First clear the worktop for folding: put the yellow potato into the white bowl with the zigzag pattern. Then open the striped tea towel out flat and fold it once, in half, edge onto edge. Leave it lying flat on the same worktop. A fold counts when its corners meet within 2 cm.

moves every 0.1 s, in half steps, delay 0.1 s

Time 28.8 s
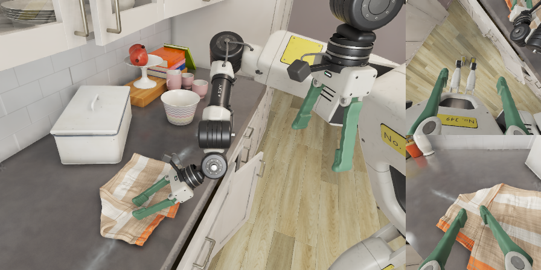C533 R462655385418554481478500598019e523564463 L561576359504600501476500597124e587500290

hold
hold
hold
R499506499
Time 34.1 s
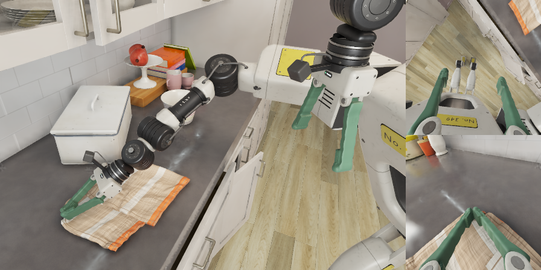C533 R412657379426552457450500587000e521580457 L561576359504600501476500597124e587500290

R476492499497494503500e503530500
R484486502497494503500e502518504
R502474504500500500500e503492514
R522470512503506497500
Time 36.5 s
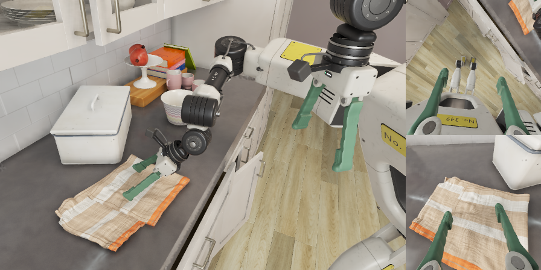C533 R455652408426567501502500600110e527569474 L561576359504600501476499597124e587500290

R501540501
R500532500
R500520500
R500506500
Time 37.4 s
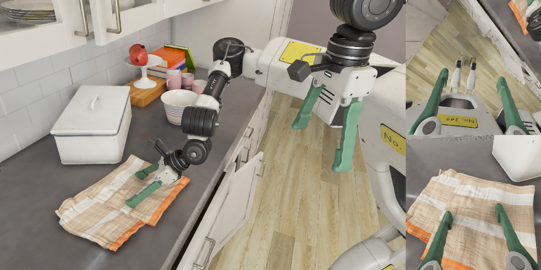C533 R457659409426567500500500600110e528569477 L561576359504600502476499597124e587500290

R542498526500482500500
R529478516500488500500
R514456503
R517454480499496501500
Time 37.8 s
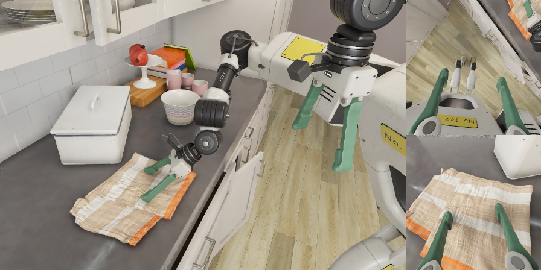C533 R465656413426567492490500599110e534564486 L561576359504600501476500597124e587500290

R529464461499496504500
R541474445500496508500
R548480432499496510500e463490432
R549486431499494510500e463494423
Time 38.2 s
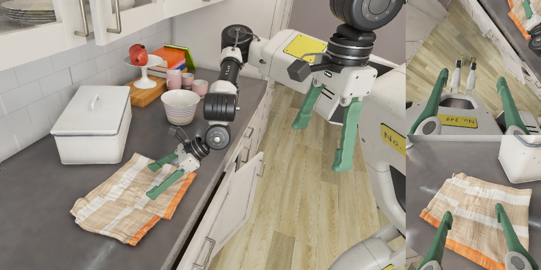C533 R472648405423563489486500599110e530561477 L562576359504600501476500597124e587500290

R547488437500494508500e460490412
R538488448500496508500e463490409
R529490458499498507500e473498419
R516494477
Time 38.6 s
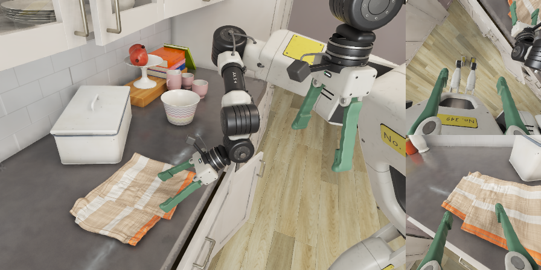C533 R481645392420558485482500598110e523559460 L561576359504600501476500597124e587500290

hold
R499500501
hold
R497502500500500500460
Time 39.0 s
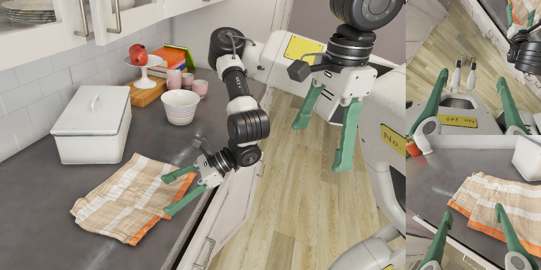C533 R483645390419557485482500598110e522559457 L561576359504600501476500597124e587500290

R477504498500498500460
R455506498501494499460
R436508500501492499460
R428508497500492500460
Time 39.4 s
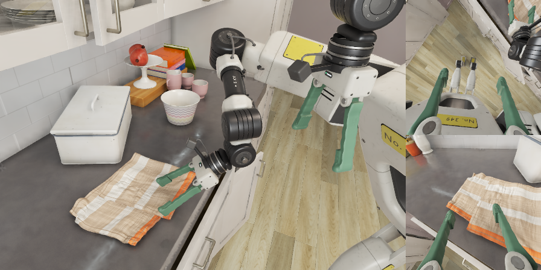C533 R476646390420558484480499598084e525562467 L561576359504600502476499597124e587500290

R419506495499490499460e522518549
R405508492499488499460
R392508494499488501460
R388510496499486501464
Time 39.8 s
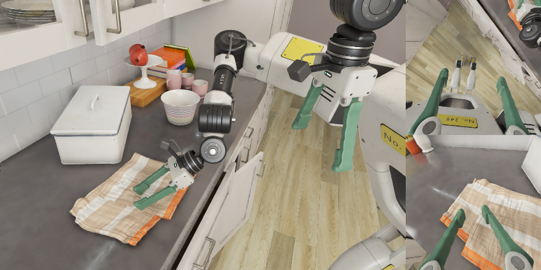C533 R457648388422559480474499597029e526564472 L562576359504600501476499597124e587500290

R390510494499486499500e494514489
R399508495500488500500e490514482
R414508495499490501500e490516479
R431512495499490501500
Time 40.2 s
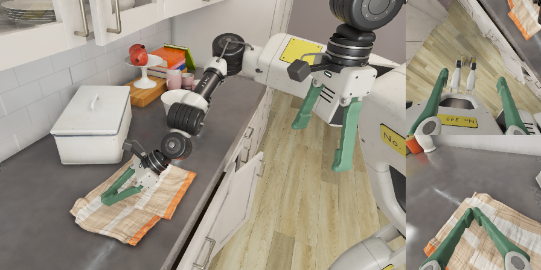C533 R435651387424559473466499594000e524567468 L561576359504600501476500597124e587500290

R443514493499492501500
R456524491500492500500
R463526487500492500500
R470522488500494500500
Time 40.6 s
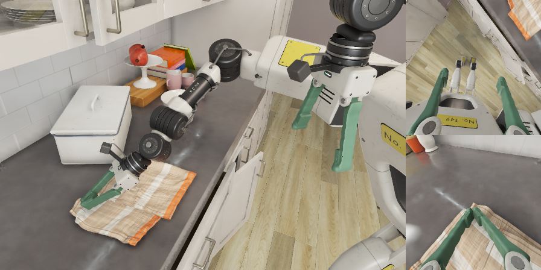C533 R424655385426559468461500592000e522571462 L561576359504600501476500597124e586500290

R473514491
R473506491e495524485
R476506491e497530489
R481512493e500534494
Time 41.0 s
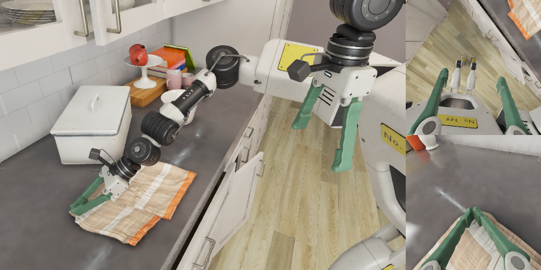C533 R417658383427559467459500591000e521576458 L561576359504600501476500597124e587500290

R489512495e500528494
R496510499
R500506500
hold
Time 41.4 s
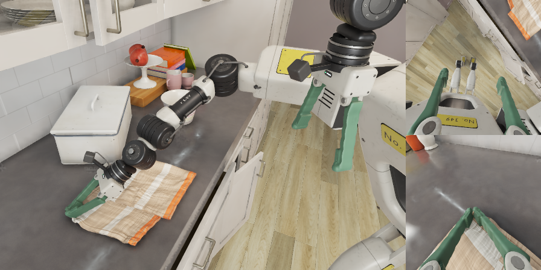C533 R416659382426559467459500591000e521579457 L562576359504600501476499597124e586500290

hold
R490506496499494501500e501518501
R480504495500492503500e503530500
R477498498500492503500e501524499
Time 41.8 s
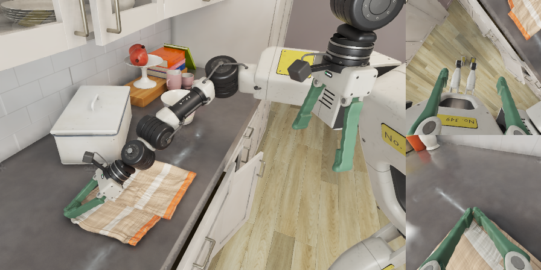C533 R414659381427558464456500590000e521582457 L562576359504600501476499597124e586500290

R483490498499492501500e500508500
R493472499499494501500e500488506
R504454501e502474516
R533454503500502500500
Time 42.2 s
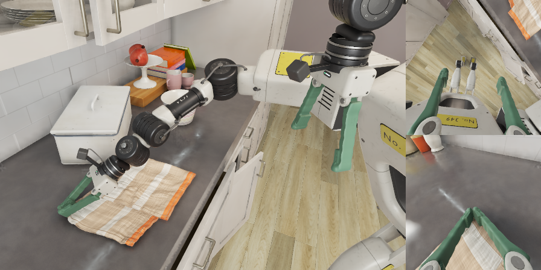C533 R412653381428557461453500588000e521580459 L561576359504600501476499597124e587500290

R562468507500506500500e512458545
R585470509500510500500e518458553
R599470512500512500500e523466557
R608468512500512500500e524474553
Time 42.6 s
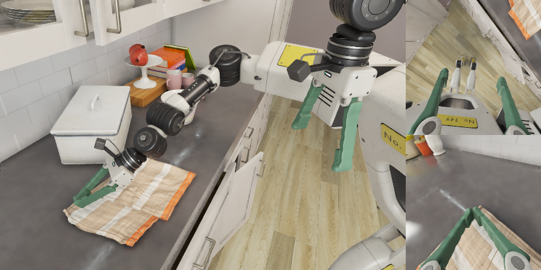C533 R429646383425557466458500591000e525572470 L561576359504600501476499597124e586500290

R611470512499514499500
R612486513500514497500e515468525
R613504514501514499500e509472508
R611516514501516499500e499488499
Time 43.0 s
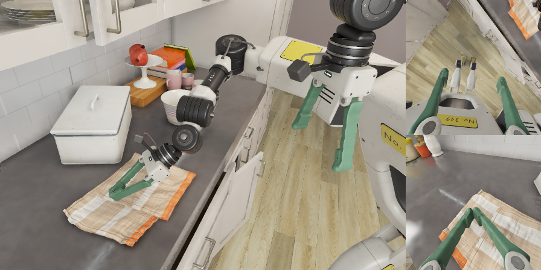C533 R456643387422557475469500595000e529567477 L561576359504600501476499597124e587500290

R608520514501516499500e493502485
R596516512501514499500
R584514511500512500500
R568512510500510500500
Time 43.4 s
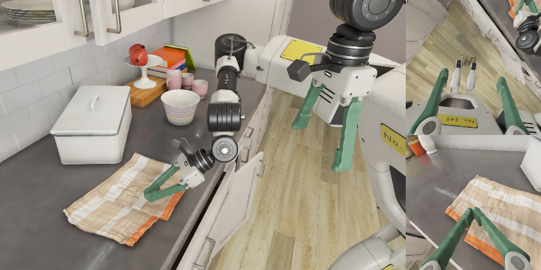C533 R476646389420557481478500597000e526567473 L561576359504600501476500597124e587500290

R554510507501510499500
R530504504
hold
hold
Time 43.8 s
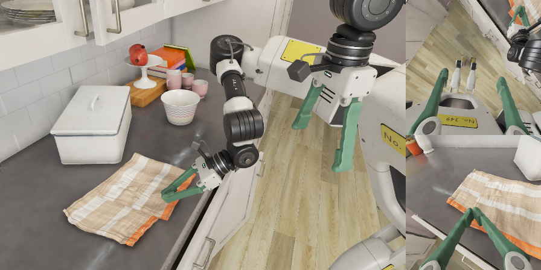C533 R482647390420557484481500598000e523566464 L561576359504600501476500597124e587500290

R499502501
R499504501500500500532
R491516497500504500500
R483530498500508500500
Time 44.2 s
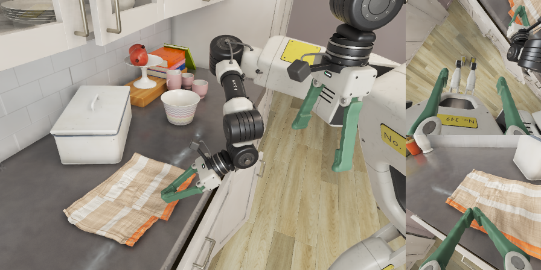C533 R481648390420557485482500598003e522566462 L562576359504600501476500597124e587500290

R483538498
R492540500500504500500
R499536501
R500530500
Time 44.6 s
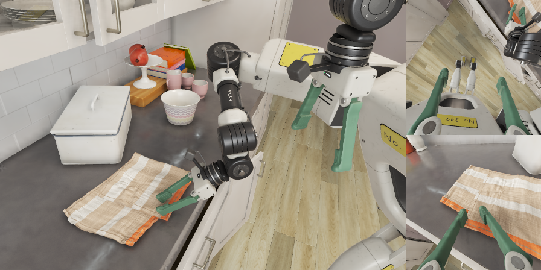C533 R479657390419557488486500599032e521571459 L561576359504600501476500597124e587500290

R500518500
hold
hold
hold
R501506501500500497490
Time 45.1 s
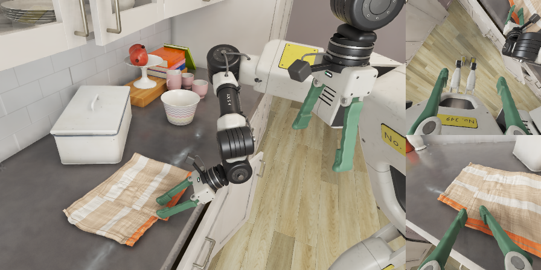C533 R478658390419557488486500599032e521572460 L562576359504600501476499597124e587500290

R501506501500500497490
R500506503499500499490
R500504503499500499490
R500504503500500500490
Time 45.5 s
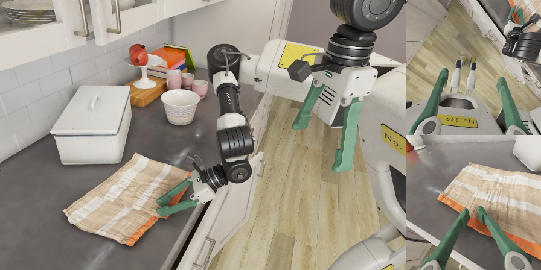C533 R478658391419557488486500599012e522572460 L562576359504600501476499597124e587500290

R500504500500500500493
R501504501499500499494
R499500504
R496488516
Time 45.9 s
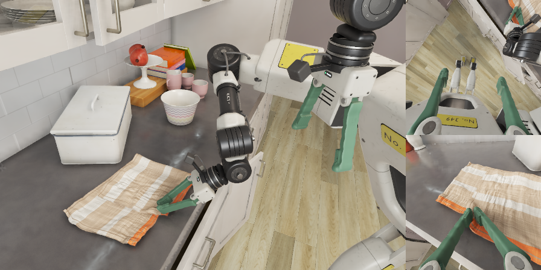C533 R478658391419557488486500599003e522572462 L562576359504600501476499597124e587500290

R495476526
R495470528
R493474524
R495484514
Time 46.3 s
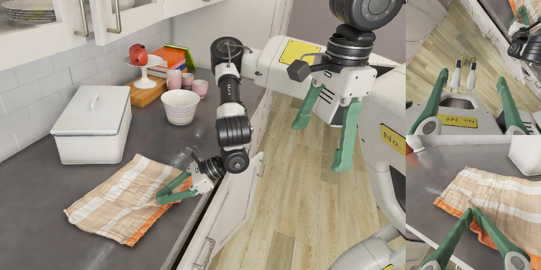C533 R477653396419558488486500599002e525567469 L561576359504600501476499597124e587500290

R499494504
hold
hold
R494496527501508499500
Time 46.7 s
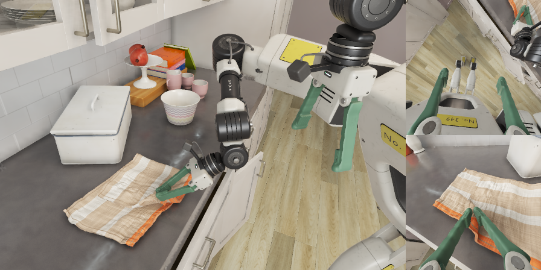C533 R477652397419558488486500599002e525566470 L561576359504600501476499597124e587500290

R487492557501518496500
R481488578501526496500e506490514
R478488590500530494500e510476515 Le501500499
R472492595497530494500e513466524
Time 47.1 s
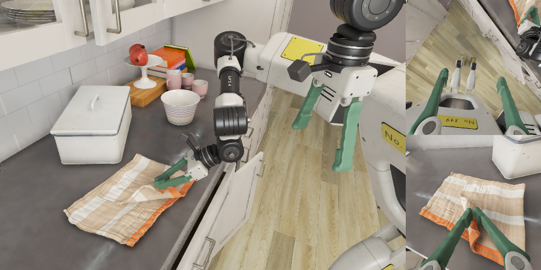C533 R473650412420560501502501600002e527563473 L561575359504600502476499597124e586499290

R470496598496530496500e521478536
R467490596493528499500
R470496595491530497500
R474500594486534497500
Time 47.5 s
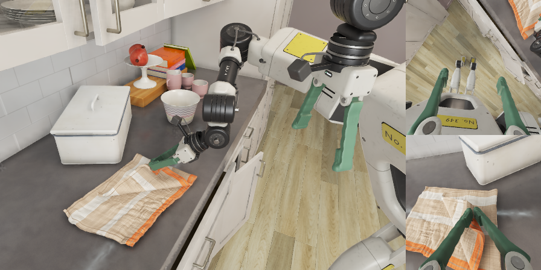C533 R466649433424563515524505597002e533560483 L562576359504600501476499597124e586500290

R477496591480538500500e529510545
R484498587475542503500
R489500584472544506500
R492498578469546509500
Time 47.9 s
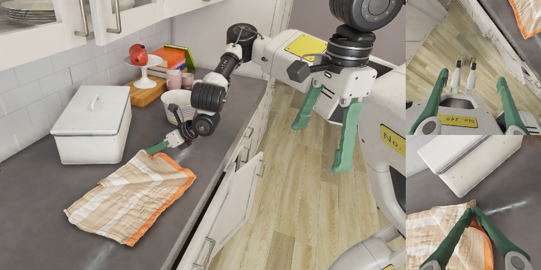C533 R462649451429565526551523583002e539562492 L561576359504600501476499597124e587500290

R499502574469546509500
R516502568471546511500e520498522
R533502564471546511500e520492522
R547502561472546512500e520480517
